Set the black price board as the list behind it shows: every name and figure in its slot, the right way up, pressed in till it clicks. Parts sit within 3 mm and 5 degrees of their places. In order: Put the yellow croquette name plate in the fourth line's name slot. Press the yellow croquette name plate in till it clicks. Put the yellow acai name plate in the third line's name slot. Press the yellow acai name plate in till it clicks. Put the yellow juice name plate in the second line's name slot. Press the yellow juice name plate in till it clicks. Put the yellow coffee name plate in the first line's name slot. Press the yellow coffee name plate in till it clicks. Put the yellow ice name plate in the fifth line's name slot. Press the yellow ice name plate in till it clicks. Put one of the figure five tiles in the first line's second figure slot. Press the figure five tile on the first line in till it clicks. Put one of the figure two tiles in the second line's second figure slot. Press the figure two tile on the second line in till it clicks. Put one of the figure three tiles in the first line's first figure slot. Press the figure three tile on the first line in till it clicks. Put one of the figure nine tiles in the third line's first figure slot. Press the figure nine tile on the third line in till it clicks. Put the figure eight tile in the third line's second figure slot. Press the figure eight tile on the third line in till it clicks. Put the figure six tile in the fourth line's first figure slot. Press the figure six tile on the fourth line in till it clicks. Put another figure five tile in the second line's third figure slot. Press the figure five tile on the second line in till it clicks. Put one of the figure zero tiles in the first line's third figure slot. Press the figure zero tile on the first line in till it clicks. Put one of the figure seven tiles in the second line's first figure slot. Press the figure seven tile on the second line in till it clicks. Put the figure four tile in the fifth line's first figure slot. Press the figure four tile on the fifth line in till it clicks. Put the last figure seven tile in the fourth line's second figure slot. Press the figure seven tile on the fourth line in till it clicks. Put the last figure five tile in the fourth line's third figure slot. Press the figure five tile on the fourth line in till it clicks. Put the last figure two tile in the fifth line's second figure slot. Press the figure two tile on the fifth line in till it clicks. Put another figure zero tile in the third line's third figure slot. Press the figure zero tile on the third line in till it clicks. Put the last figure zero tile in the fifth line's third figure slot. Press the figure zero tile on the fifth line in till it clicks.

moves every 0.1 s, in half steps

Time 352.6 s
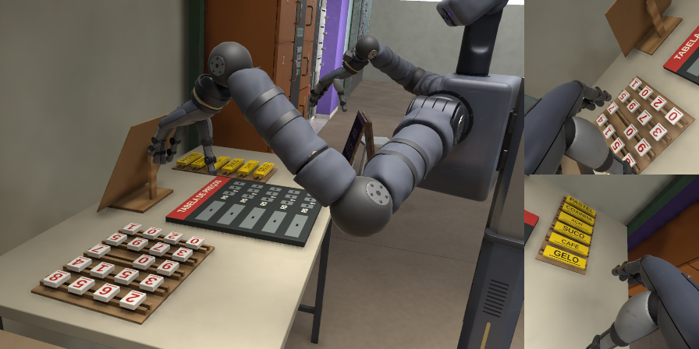C519 R559561610500600500416500555096t515488623i521606624m504606625r487607622l472604602e640540644 L470567450500600500584500445096t515512623i521394624m504394625r487393622l472396602e544567405

hold
R500496500 L500496500
R500488500e500488500 L500488500e500488500
R500478500e500478500 L500478500e500478500
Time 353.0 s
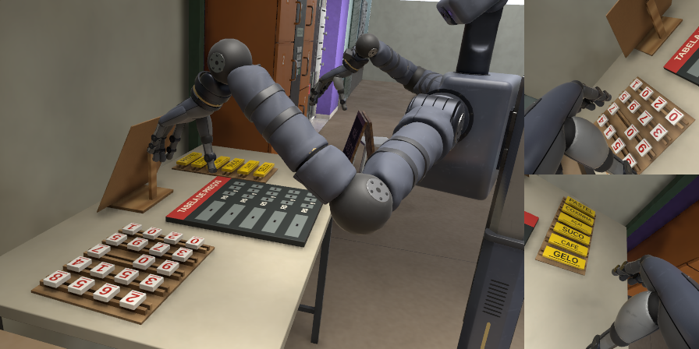C519 R559559611500600500416500555096t515488623i521606624m504606625r487607622l472604602e640539644 L470565450500600500584500445096t515512623i521394624m504394625r487393622l472396602e544566405

R502468500e500468500 L502468500e500468500
R502460500e500462500 L502458500e500460500
R500450500e498454500 L500448500e498450500
R500448500e498452500 L500448500e498450500
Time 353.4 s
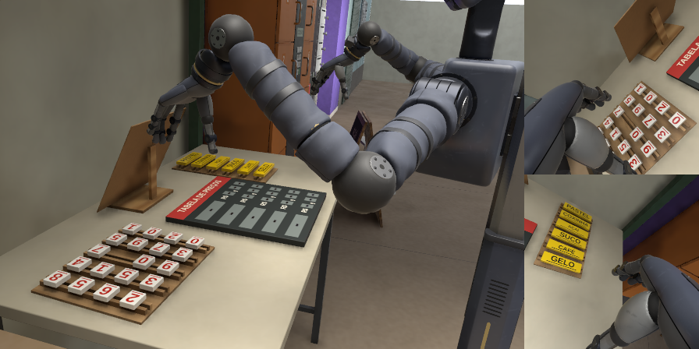C519 R559550611500600500416500555096t515488623i521606624m504606625r487607622l472604602e640531644 L470555450500600500584500445096t515512623i521394624m504394625r487393622l472396602e544557404

R500452500e500454500 L500452500e500454500
R500454500e500454500 L500454500e500454500
R500456500e500456500 L500456500e500456500
R500458500e500456500 L500458500e500458500
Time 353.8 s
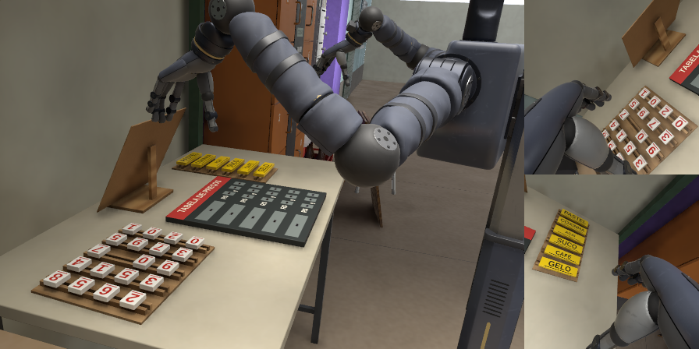C519 R559539610500600500416500555096t515488623i521606624m504606625r487607622l472604602e640520644 L470545450500600500584500445096t515512623i521394624m504394625r487393622l472396602e544546404

R500458500e500458500 L500458500e500458500
R500456500e500458500 L500458500e500458500
R500460500e500460500 L500462500e502460500
R500458500e500458500 L502458500e500458500
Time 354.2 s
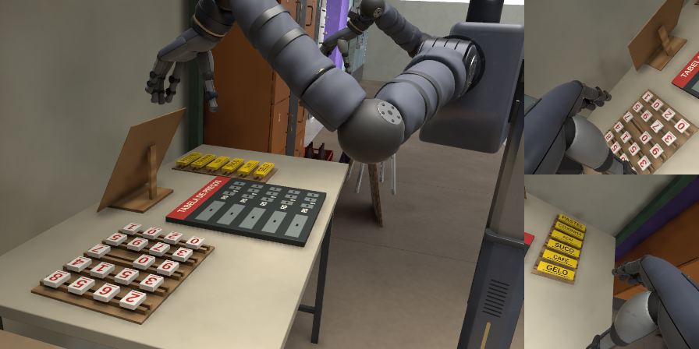C519 R559530610500600500416500555096t515488623i521606624m504606625r487607622l472604602e640511644 L470536450500600500584500445096t515512623i521394624m504394625r487393622l472396602e544537404

R500458500e500458500 L502456500e500458500
R502460500e502458500 L500458500e500460500
R502460500e500460500 L500460500e500460500
R500460500e500460500 L500460500e500460500
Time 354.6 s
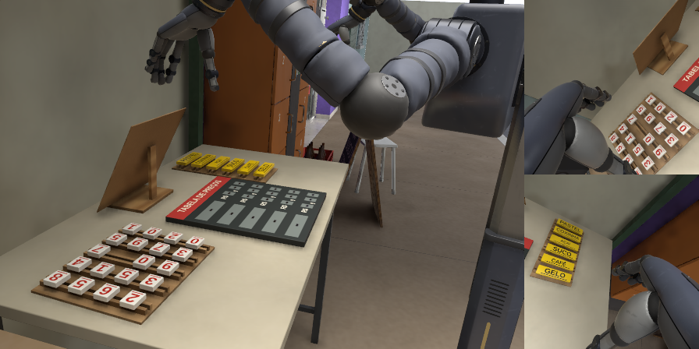C519 R559521610500600500416500555096t515488623i521606624m504606625r487607622l472604602e640502644 L470527450500600500584500445096t515512623i521394624m504394625r487393622l472396602e544528404

R500460500e500460500 L500460500e500460500
R500460500e500460500 L500462500e500462500
R500464500e500462500 L500464500e500464500
R500472500e502468500 L500470500e502470502
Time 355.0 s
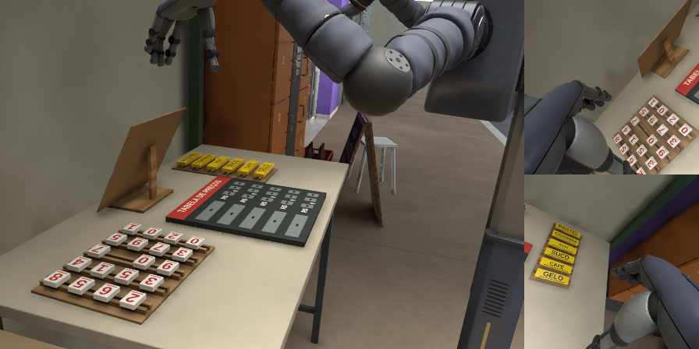C519 R559513610500600500416500555096t515488623i521606624m504606625r487607622l472604602e640493644 L470519450500600500584500445096t515512623i521394624m504394625r487393622l472396602e544519404

R500480500e502476502 L500482500e504480502
hold
hold
hold
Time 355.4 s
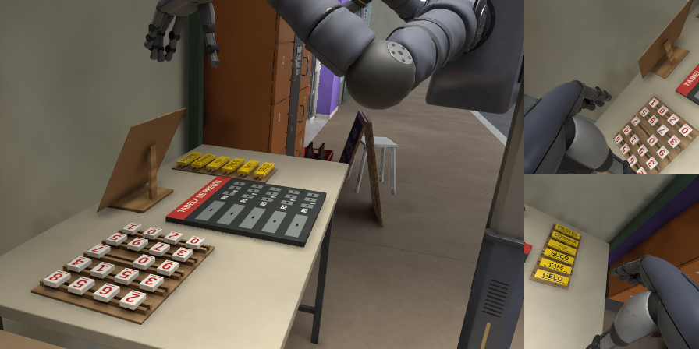C519 R559512610500600500416500555096t515488623i521606624m504606625r487607622l472604602e640490644 L470518450500600500584500445096t515512623i521394624m504394625r487393622l472396602e544517405

hold
hold
B501500500
B508500503
L500498502 B520500508
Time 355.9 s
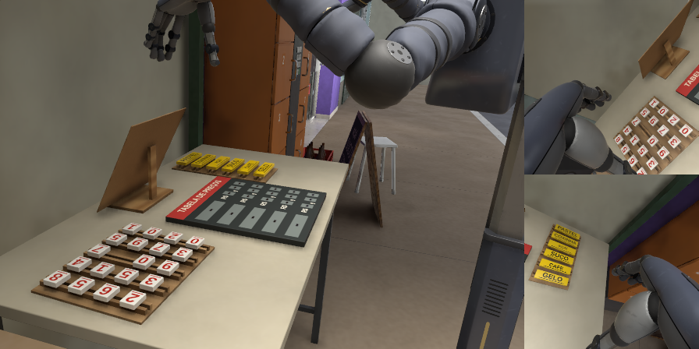C519 R558511610500600500416500555096t515488623i521606624m504606625r487607622l472604602e639490645 L470517450500600500584500445096t515512623i521394624m504394625r487393622l472396602e543517405

R494502504 B534500514
B546501518
B555501521
L492504503 B559501521
